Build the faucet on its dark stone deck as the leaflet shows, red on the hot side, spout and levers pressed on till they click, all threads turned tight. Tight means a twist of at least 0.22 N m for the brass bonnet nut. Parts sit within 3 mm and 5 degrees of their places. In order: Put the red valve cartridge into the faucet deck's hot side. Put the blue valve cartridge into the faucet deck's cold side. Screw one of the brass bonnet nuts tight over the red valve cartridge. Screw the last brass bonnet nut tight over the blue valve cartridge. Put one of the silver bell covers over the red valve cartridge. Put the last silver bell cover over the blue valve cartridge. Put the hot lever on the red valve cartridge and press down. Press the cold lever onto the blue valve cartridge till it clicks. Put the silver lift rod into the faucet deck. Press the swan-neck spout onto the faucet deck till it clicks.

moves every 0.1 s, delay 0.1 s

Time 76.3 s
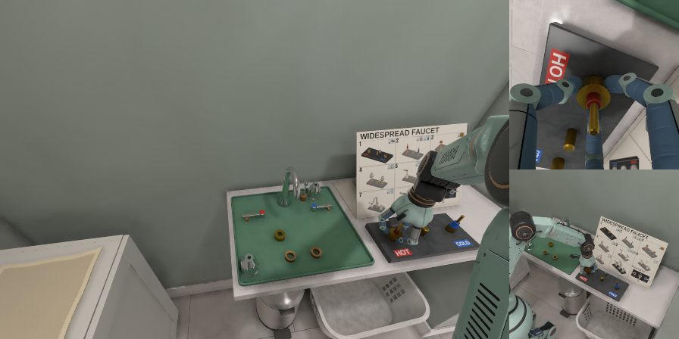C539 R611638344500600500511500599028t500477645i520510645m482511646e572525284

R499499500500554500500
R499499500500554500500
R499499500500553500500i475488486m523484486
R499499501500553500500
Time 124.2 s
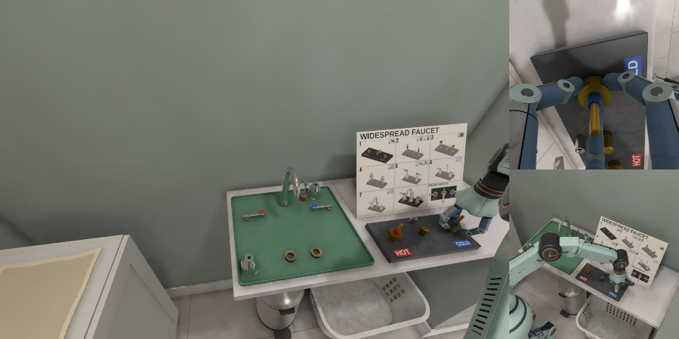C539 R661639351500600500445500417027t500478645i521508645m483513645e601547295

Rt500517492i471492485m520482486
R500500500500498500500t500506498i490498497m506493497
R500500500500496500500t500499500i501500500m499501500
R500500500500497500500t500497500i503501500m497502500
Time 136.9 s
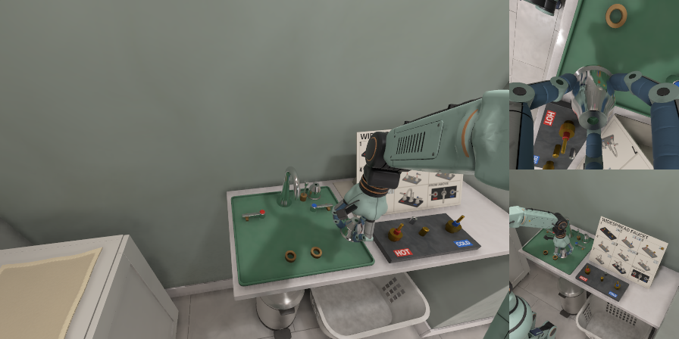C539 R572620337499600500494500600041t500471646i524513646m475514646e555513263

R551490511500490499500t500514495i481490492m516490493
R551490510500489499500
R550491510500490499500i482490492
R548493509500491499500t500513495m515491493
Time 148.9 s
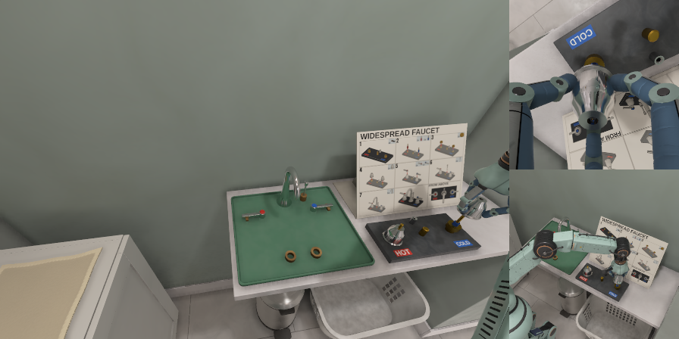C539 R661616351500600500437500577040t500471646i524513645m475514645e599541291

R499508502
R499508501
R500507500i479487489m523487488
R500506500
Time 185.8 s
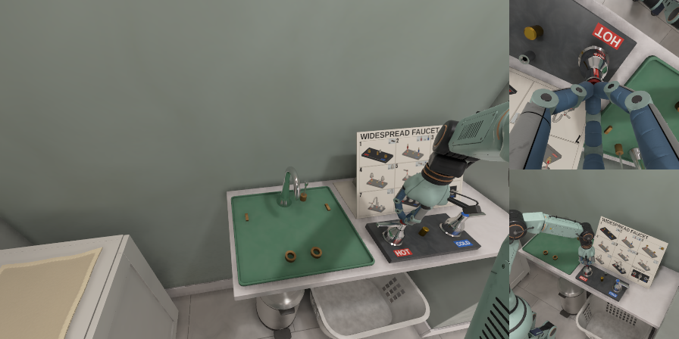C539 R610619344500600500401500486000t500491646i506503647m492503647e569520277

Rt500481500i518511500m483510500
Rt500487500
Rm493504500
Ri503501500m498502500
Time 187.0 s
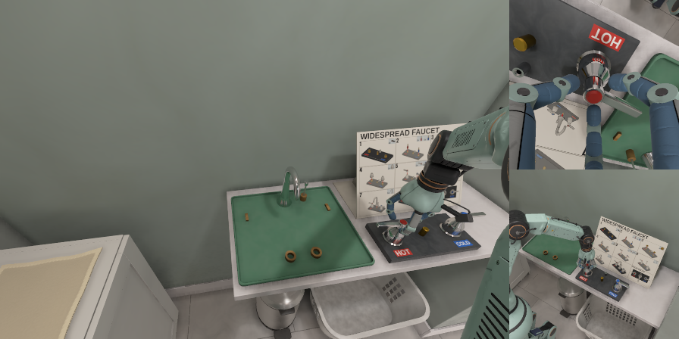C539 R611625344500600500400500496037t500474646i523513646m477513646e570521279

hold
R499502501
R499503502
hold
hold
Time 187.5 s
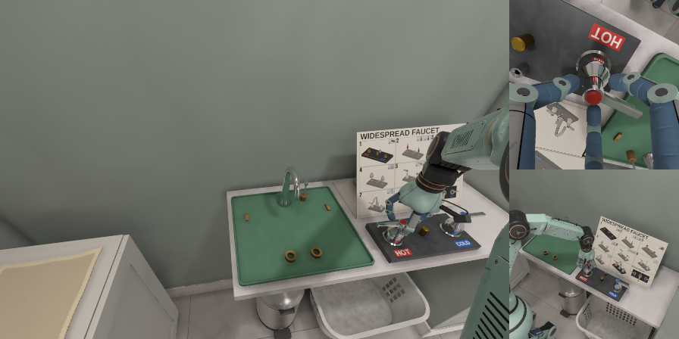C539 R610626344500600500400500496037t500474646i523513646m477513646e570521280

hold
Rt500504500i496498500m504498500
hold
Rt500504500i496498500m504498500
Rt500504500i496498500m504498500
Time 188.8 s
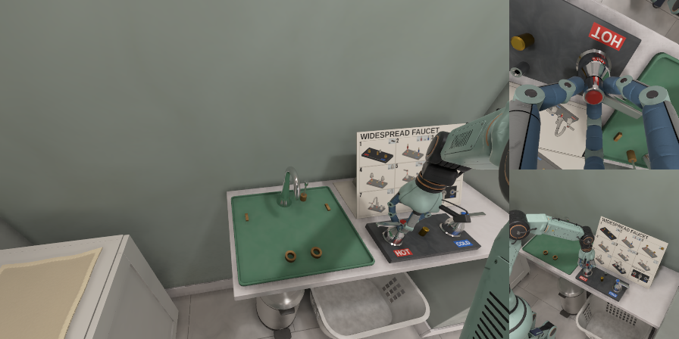C539 R610626345500600500400500496021t500479647i517510647m487508647e570522280

Rt500514494i482490490m516490489
Rt500519491i477486485m522487484
R500501500t500520490i475485483m524486482
R500501500
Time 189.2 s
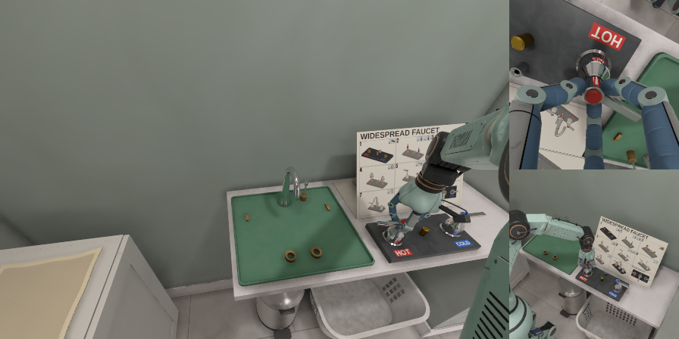C539 R610626345500600500400500496016t500481646i514509646m490506645e570522280

R500501500m522487484
Ri477485484
hold
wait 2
R500501500500494500500
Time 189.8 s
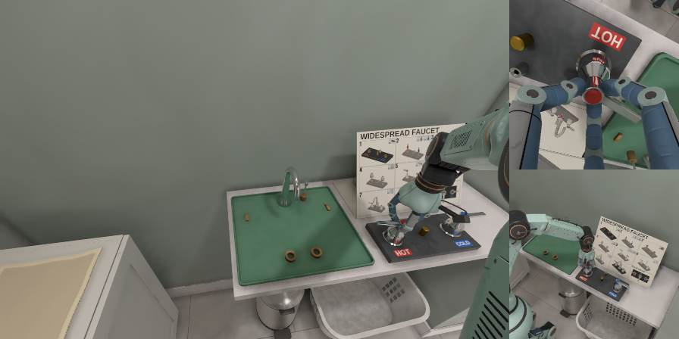C539 R610626345500600500400500496015t500481646i514509646m490506645e570522280

R500501500500487500500
R500501500500485500500t500521488i476484482m524487482
R500501500500487500500t500524486i473482479m526485479
R500501500500492500500t500526485i470480476m529483476
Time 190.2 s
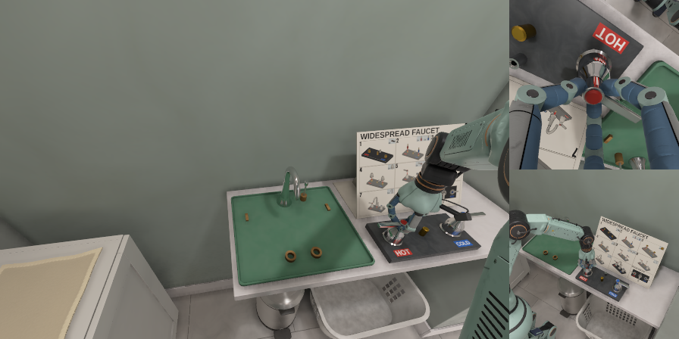C539 R610626345500600500402500481015t500482646i514509646m490506645e570522280

Rt500527484i469479474m530482474
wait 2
Rt500514493i483488489m517490489
R500500500t500499500i499500500m501500500
Rt500498500i502501500m498501500
Rt500496500i503502500m497502500
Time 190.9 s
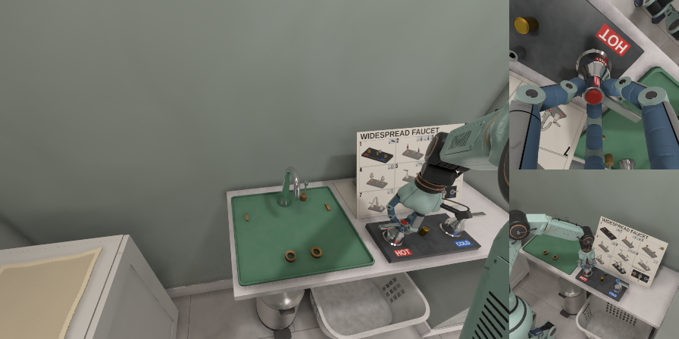C539 R610626345500600500403500475017t500480646i515510646m489506646e570522280

hold
Rm498501500
Rt500501500
Rt500501500i502500500m495503500
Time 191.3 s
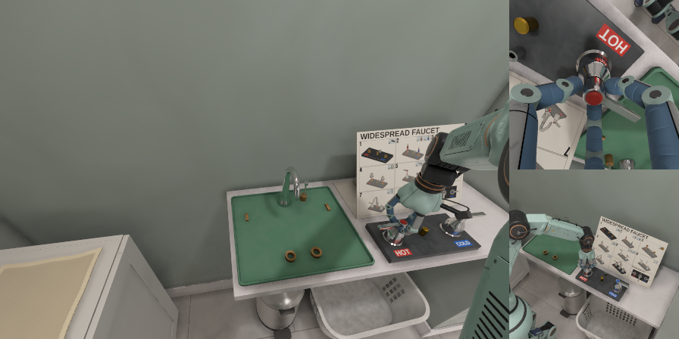C539 R610626344500600500403500475023t500477646i517511646m487508645e570522280

Rt500500501m494503501
Ri502500501
R500497500t500499501i502500501
R500492500t500499500
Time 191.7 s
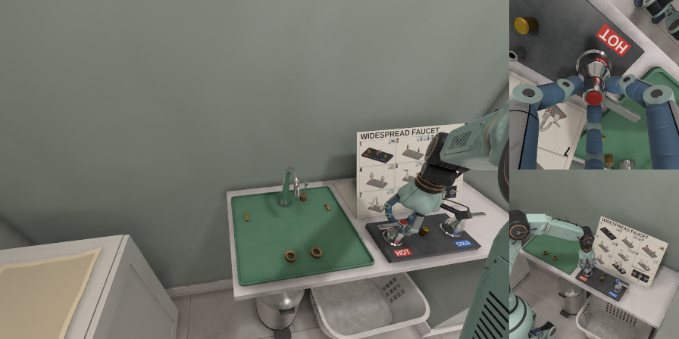C539 R610626344500600500403500475028t500477647i519511646m481511646e570522280

R501487499i501500500m499501500
R502484499
R501486499
hold
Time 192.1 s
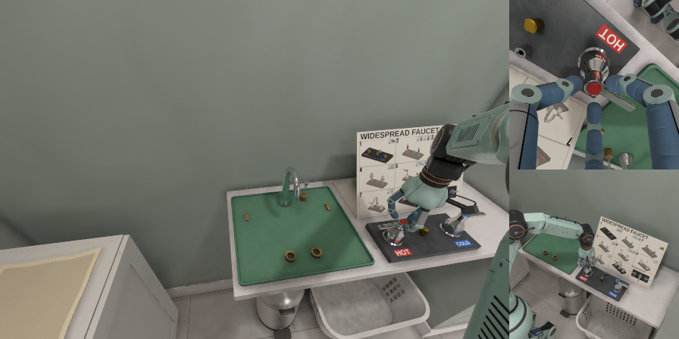C539 R611621344500600500403500475030t500477646i520511647m480512646e569520278

hold
hold
Rt500505500i496498500m504498500
hold
Ri496498500m504498500
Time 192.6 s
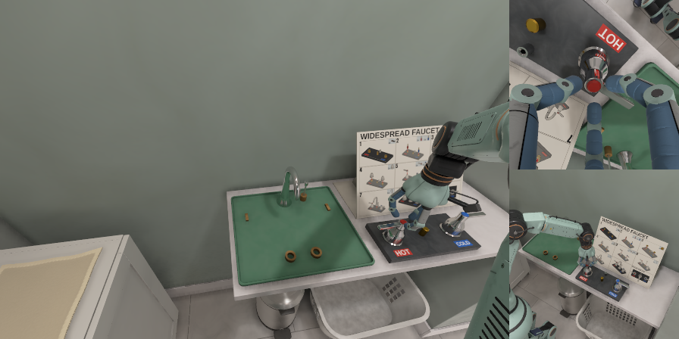C539 R610620344500600500403500475030t500477646i520511647m480512646e569520277

Rt500505500i496498500m504497500
Rt500505500i496498500m504497500
Rt500505500i496498500m504497500
Rt500505500i495497500m504498500
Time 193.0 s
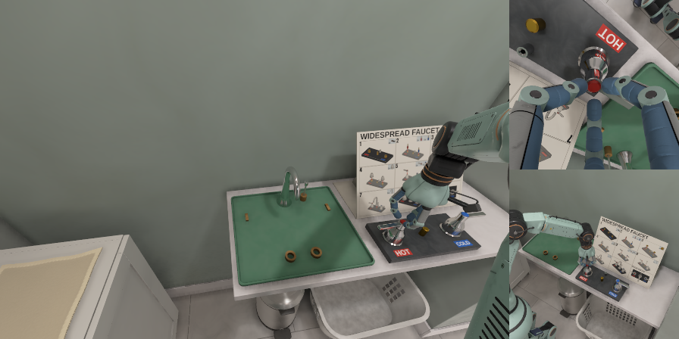C539 R610620344500600500403500475018t500484647i515509647m485508647e569520277

Rt500505500i495497500m504498500
Rt500505500i495497500m504498500
Rt500505500i495497500m504497500
Rt500505500i495497500m504497500
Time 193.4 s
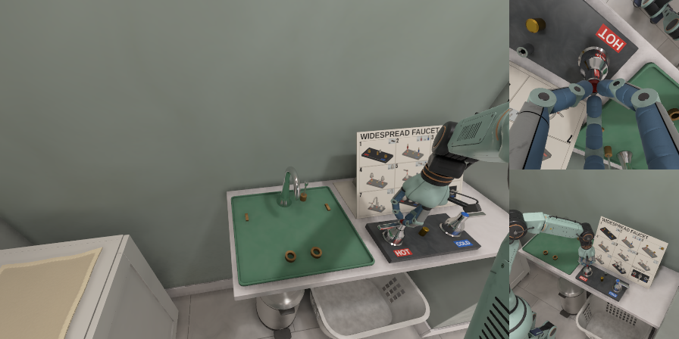C539 R610620344500600500403500475006t500490647i510506647m490506647e569520277

Rt500505500i495497500m505497500
R500502500m505497500
R500505500t500505498i494496497m506497497
R500509500t500505497i493496496
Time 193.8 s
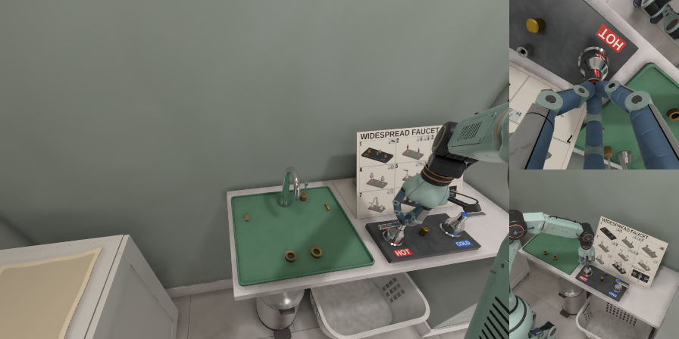C539 R610620344500600500403500475000t500493648i507504648m493504648e569520277

R500514501t500508496i490494494m508495494
R500518501
R500521501
R500522501
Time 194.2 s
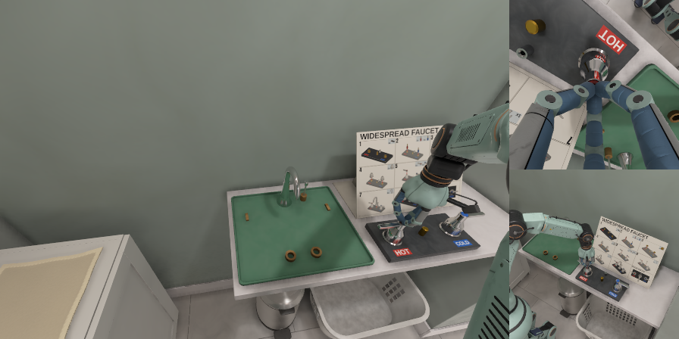C539 R611621345501600500403501475000t500493647i507505647m493504647e569520278

hold
R500519501
R500513501
R499507501
R499503501
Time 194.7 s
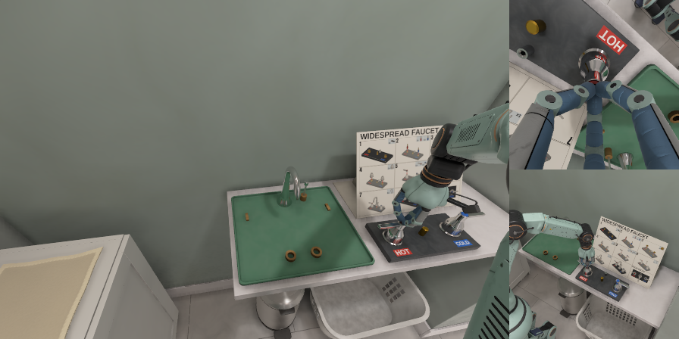C539 R611621344501600500403501475000t500493647i507505647m493505647e569520278

R499501501
R500501501
R500503501
R500508501
R499510501
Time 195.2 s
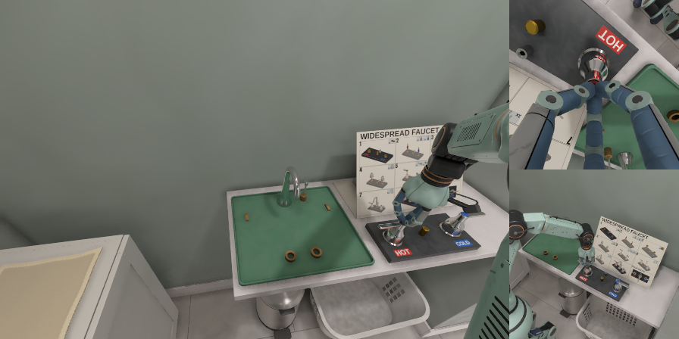C539 R611620344500600500403500475000t500494647i507505648m494504647e569520278

hold
R500508501
R500504501
R499501501
R499498501
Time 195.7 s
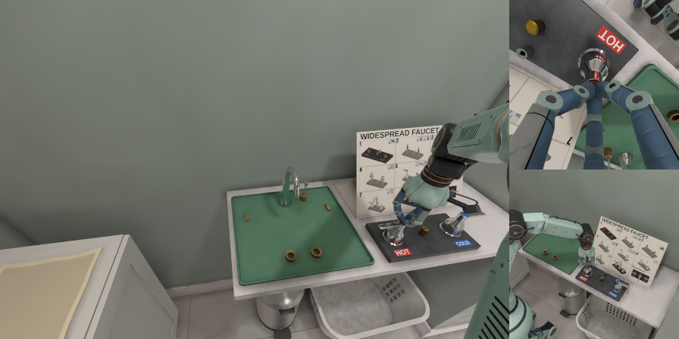C539 R611620344500600500403500475000t500494647i507505648m494504647e569520278

R500497501
Rt500507496
R500500500t500508496i490493494m509494495
Rt500509495i488493493m510494494
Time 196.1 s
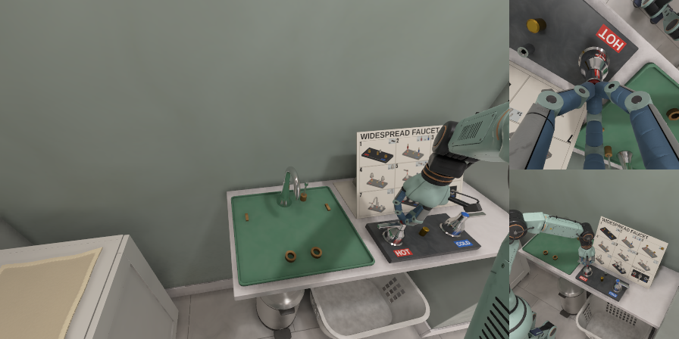C539 R611620344500600500403500475000t500494647i506504648m494504647e569520277

Rt500510495i487492492m511493493
R500502500t500511494i486492491m512493492
R500506500500499500500i486491490m514492491
R500508500500498500500t500505497i493495496m506496497
R500511501500497500500t500511494i485491491m513492492
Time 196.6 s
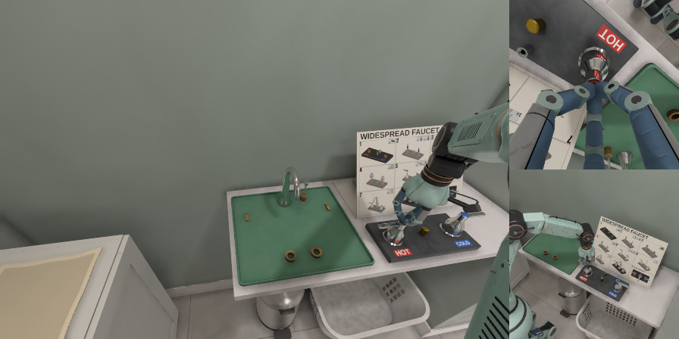C539 R611620344500600500403500474000t500494647i506504647m494504646e569520278

R500514501500497500500t500514492i483489488m516490489
R500517501i482489488m518490488
R500520501t500515491i481488487m518489487
R499523501t500516491i480488486m519489487
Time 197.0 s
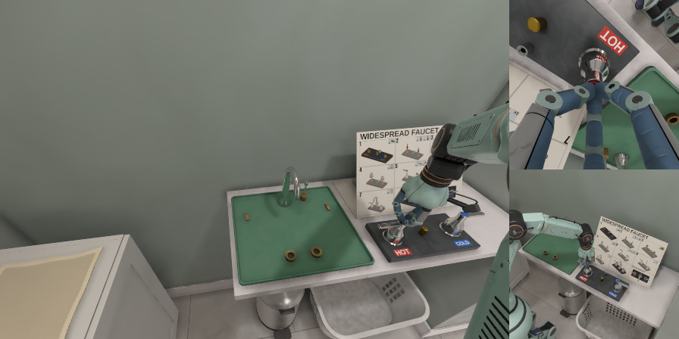C539 R611621345501600501404501471000t500494646i506504646m494504646e569520278

R499524502i479487485m520488485
Rt500517490i478486485m521488485
Rt500518490i477486484m521487484
Rt500519489i476485483m522486483
Rt500519488i476485482m523486482
R499522502t500520488i475484481m524486481
R499519501t500521487i474484480m525485480
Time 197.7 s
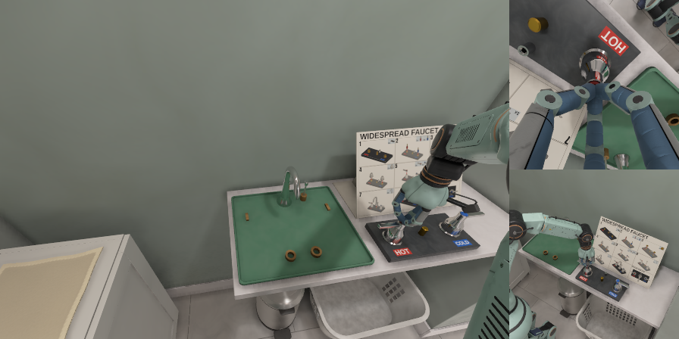C539 R611621345502600501404502471000t500495646i505504646m495504646e569520279

R499515501i473484479
R499512501t500522486i473483478m526484478
R499510501t500523485i472483476m527483477
R499508501i471482475m528483476
R499506501t500524484i470482474m529483475
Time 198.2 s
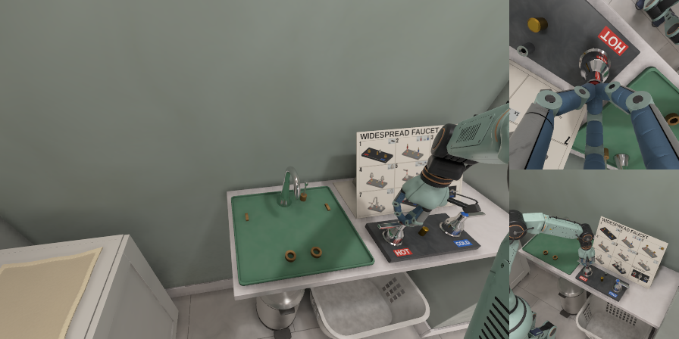C539 R611621344501600500404501471000t500495646i505504646m495504646e569520278

R499504501t500525483i470481473m529482474
R499502501i469481472m530482473
R499501501t500526482i468481471m531482472
R499500501t500527481i467480470m532481471
R500499501t500528480i467480468m532481469
R500498500t500528479i466480467m533481468
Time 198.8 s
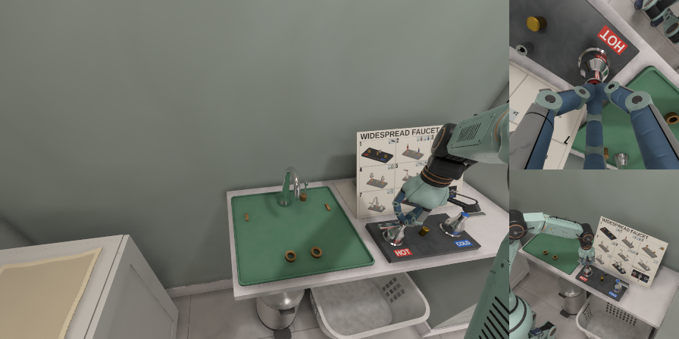C539 R611621344500600500404500471000t500495646i505504646m495503646e569520277

R500497500t500529479i466479466m534480467
R500497500t500529478i465479464m534480466
Rt500530477i464478463m535479464
Rt500531476i464478462m536479463
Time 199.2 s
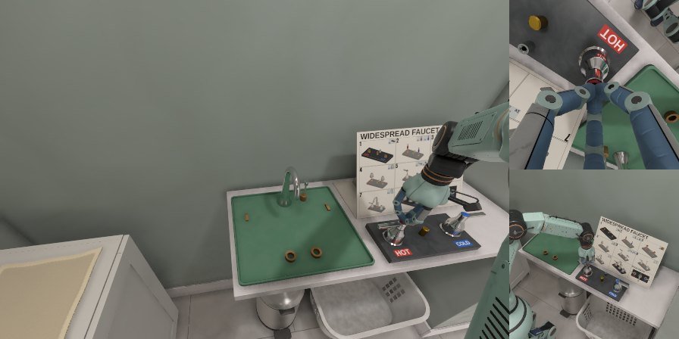C539 R611619344500600500404500471000t500495646i505504646m495503646e569520277

Ri463478461m536479462
Rt500529477i465479464m534480465
Rt500525481i469482469m530483470
Rt500507491i487492486m513493487
Rt500485499i510506499m491506499
Rt500477501i519512502m482511502
Ri518512503m482511503
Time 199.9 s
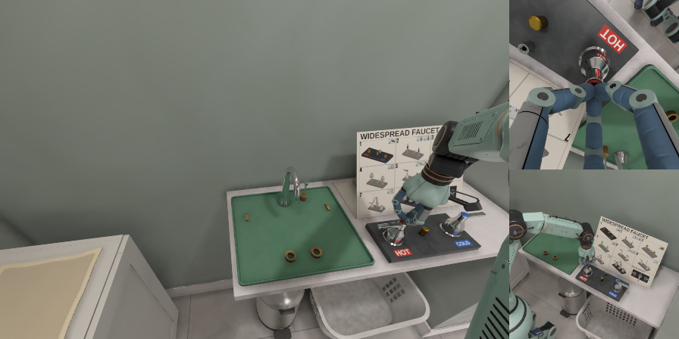C539 R611619344500600500404500471003t500489643i507505644m492504643e569520277

Rt500488502i513508503m487508503
Rm495503501
Rt500501500i501500500
R500504500500503500500t500501500
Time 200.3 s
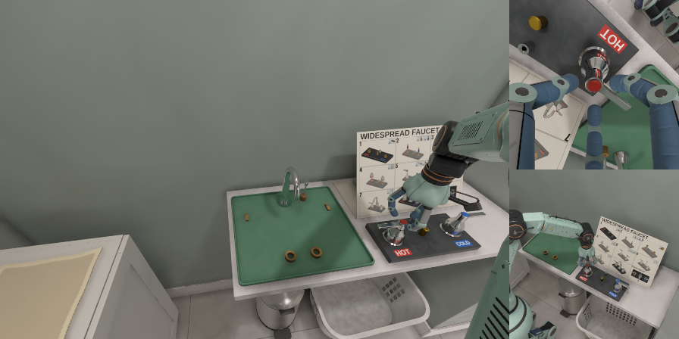C539 R611619344500600500404500471039t500472646i523515647m477514647e569520277

R499511500500509500500m500499500
R499514500500510500500i500499500
R500513500t500501500m501499500
R500510500i499498500
